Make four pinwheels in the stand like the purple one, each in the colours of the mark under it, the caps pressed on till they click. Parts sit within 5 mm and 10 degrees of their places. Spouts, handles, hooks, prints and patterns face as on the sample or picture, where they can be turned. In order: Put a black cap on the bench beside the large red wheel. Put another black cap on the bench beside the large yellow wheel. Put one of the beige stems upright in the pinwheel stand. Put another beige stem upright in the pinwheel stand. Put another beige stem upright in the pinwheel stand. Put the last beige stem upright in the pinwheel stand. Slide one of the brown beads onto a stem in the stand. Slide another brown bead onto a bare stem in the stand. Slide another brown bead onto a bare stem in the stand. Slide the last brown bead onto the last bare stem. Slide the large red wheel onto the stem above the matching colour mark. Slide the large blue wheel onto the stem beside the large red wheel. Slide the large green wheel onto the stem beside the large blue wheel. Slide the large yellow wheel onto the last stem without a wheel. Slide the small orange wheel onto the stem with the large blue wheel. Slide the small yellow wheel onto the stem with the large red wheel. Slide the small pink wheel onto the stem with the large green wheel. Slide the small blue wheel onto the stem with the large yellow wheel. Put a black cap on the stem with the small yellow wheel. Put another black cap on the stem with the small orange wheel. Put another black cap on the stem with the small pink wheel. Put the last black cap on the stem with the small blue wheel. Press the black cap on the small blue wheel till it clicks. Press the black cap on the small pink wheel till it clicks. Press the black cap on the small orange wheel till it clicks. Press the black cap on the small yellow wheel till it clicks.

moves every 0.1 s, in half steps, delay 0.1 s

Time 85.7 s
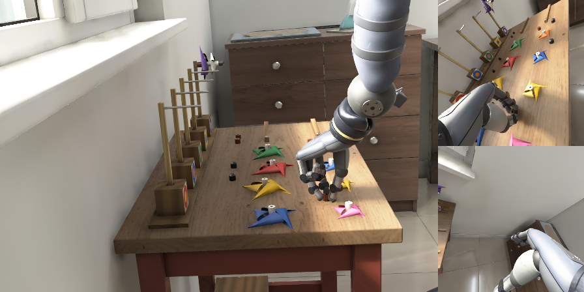C517 R596492651500600500424500565096t515488623i521606624m504606625r487607622l472604602e682483656 L543593477500600500565500424005t515464624i524445626m506443625r490460561l479460555e559473426

L496454499501500524500
L488448498502500533500
L483448499502500538500
L477454497502502538500
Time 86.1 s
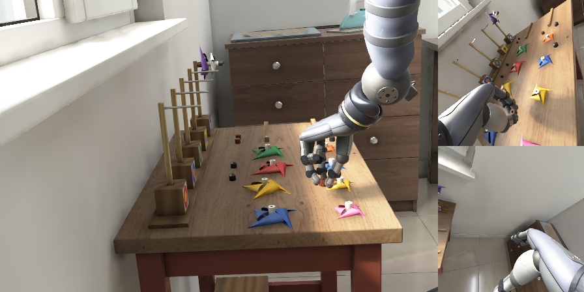C517 R596492651500600500424500565096t515488623i521606624m504606625r487607622l472604602e682483656 L542584477483598501564512424005t515464624i524445626m506443625r490459560l479459554e561467424

L473458496502502538500
L468460495502500538500
L468464495501500537500
L467466496501502537500
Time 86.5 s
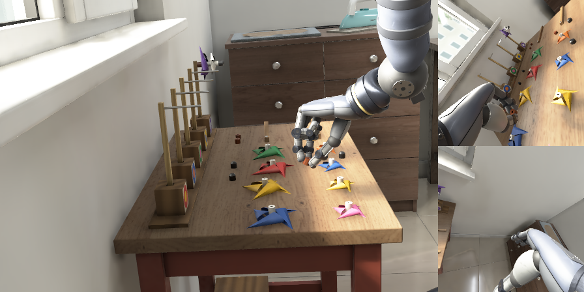C517 R596492651500600500424500565096t515488623i521606624m504606625r487607622l472604602e682483656 L535574476455589503557531424005t515464624i524445626m506443625r490459560l479459554e562466424

L464466496502502538500
L463468495502500538500
L464470494502500538500
L463470495502502538500
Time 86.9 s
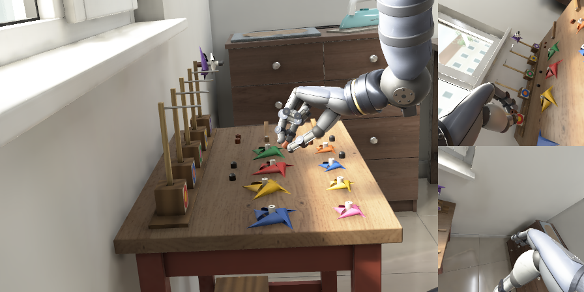C517 R596492651500600500424500565096t515488623i521606624m504606625r487607622l472604602e682483656 L526566475432573504545547424005t515464624i524445626m506443625r490459560l479459554e561468424

L463470495501502540500
L461472497501500540500
L460472495501500537500
L457472496501500537500
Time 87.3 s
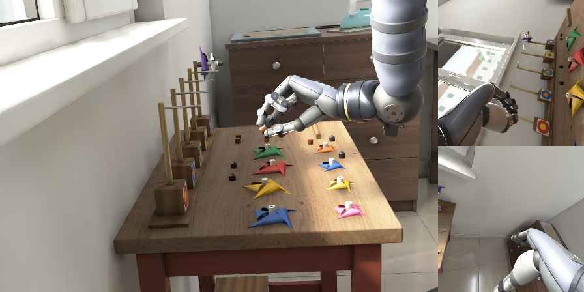C517 R596492651500600500424500565096t515488623i521606624m504606625r487607622l472604602e682483656 L517558474413550506529559425005t515464624i524445626m506443625r490459560l479459554e560473425

L457472496502500538500
L457474496502500538500
L456478497501502537500t502493499r499499499l500500499
L454482499502502535500
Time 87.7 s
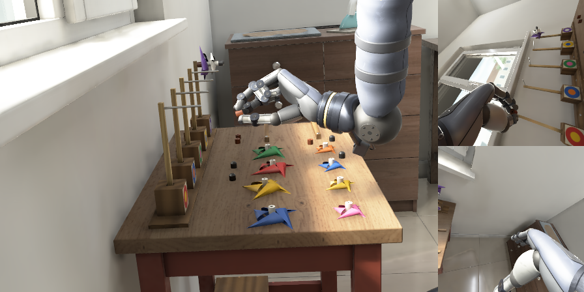C517 R596492651500600500424500565096t515488623i521606624m504606625r487607622l472604602e682483656 L507551473403523507511566425005t515464624i524445626m506443625r490459560l479459554e558480427

L459488500501500530500
L466496500502500520500
L479500501501500511500
L492500501
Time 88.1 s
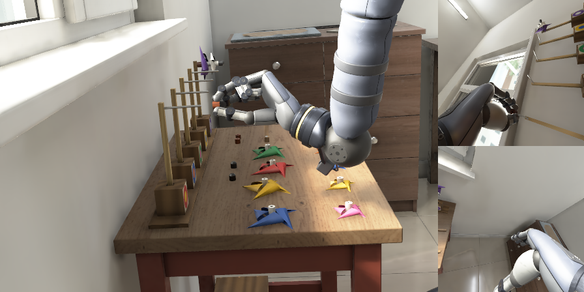C517 R596492651500600500424500565096t515488623i521606624m504606625r487607622l472604602e682483656 L498548473400502508495567426005t515464625i524444626m506443625r490458559l478459553e556487430

hold
L500500500
hold
L494500501
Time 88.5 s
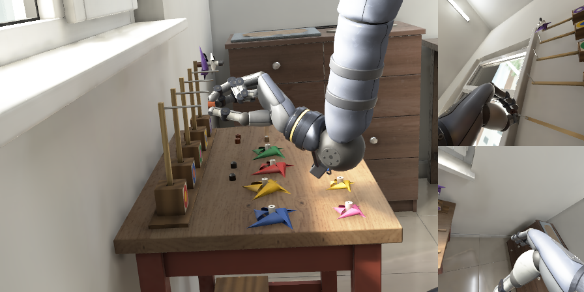C517 R596492651500600500424500565096t515488623i521606624m504606625r487607622l472604602e682483656 L497548473400500508494567426005t515464625i524444626m506443625r490458559l478459553e556488430

L487498500499498502500
L483498502500498503500
L483500502
L479500501
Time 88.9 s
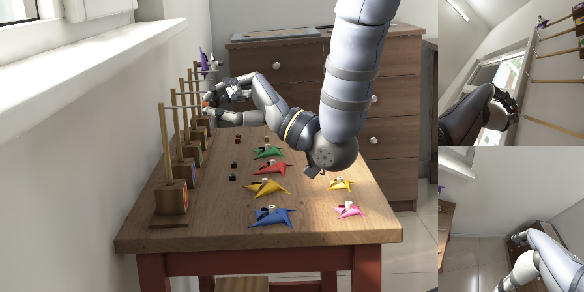C517 R596492651500600500424500565096t515488623i521606624m504606625r487607622l472604602e682483656 L494548473400499507494567426005t515464625i524444626m506443625r490458559l478459553e556489431

L472500503
L472500503
L476498501
L484498500
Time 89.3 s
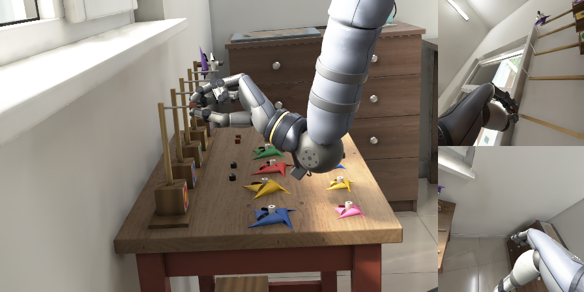C517 R596492651500600500424500565096t515488623i521606624m504606625r487607622l472604602e682483656 L488548474400498507494567426005t515464625i524444626m506443625r490458559l478459553e555490432

L494500501
hold
hold
Lt501497499i499502499m500501499
Lt500499500i500501500m500501500
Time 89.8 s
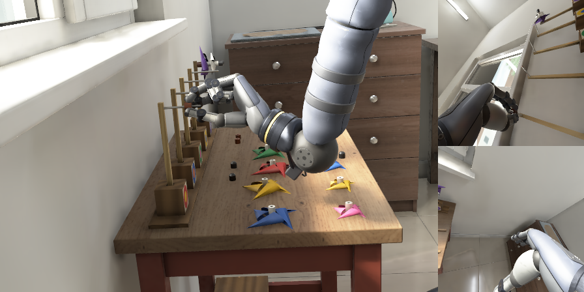C517 R596492651500600500424500565096t515488623i521606624m504606625r487607622l472604602e682483656 L487548474400499507494567426005t515464625i524444626m506443625r490458559l478459553e555490432

Lt500502500i500499500m500498500
Lt500503500i500497500m500497500
Lt500504500i500496500m500496500
Lt500507500i500492500m500493500r500500502l500500501
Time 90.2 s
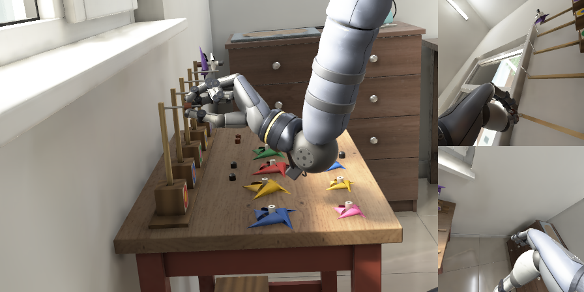C517 R596492651500600500424500565096t515488623i521606624m504606625r487607622l472604602e682483656 L487548474400499507494567426009t515466625i524443626m506441625r490458559l478459553e555490432

Lt500505499m500496500l500500503
Li499496499
Lt500500499r500500502l500500503
Lr500500502
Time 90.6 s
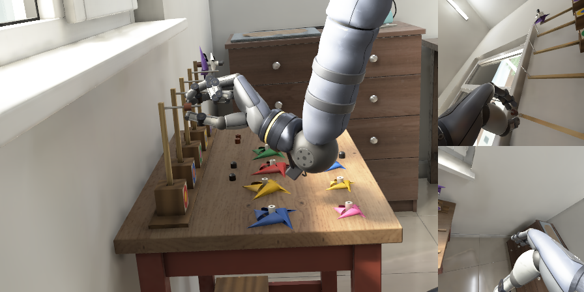C517 R596492651500600500424500565096t515488623i521606624m504606625r487607622l472604602e682483656 L487548474400499507494567426020t515471625i524436626m506435625r490459560l478459555e555490432

Lr500500502
Lr500500502l501500501
Lr500500502
Lr500500502
L516498500500500497500l500501501
L540498499499500492500r500501501
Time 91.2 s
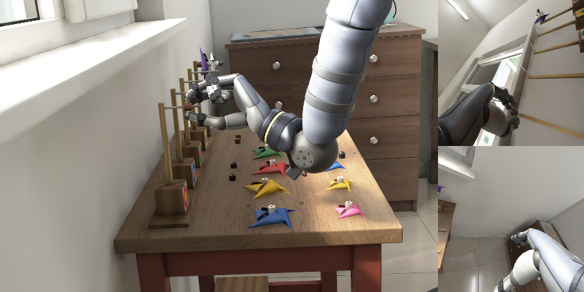C517 R596492651500600500424500565096t515488623i521606624m504606625r487607622l472604602e682483656 L487548474400499507494567426020t515471624i523435625m506435625r490459564l478460558e555490432

L563500505499500486500r500501501
L579504524498500477500l501501501
L580510545499500470500
L568516562500498466500
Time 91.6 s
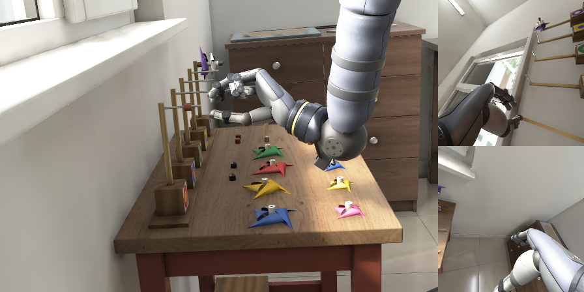C517 R596492651500600500424500565096t515488623i521606624m504606625r487607622l472604602e682483656 L499548476401510507502567426020t515471624i523435625m506435625r490460565l478461559e557484429

L558520574499500463500
L552520579499500463500
L548520581498500465500
L545520584499500463500
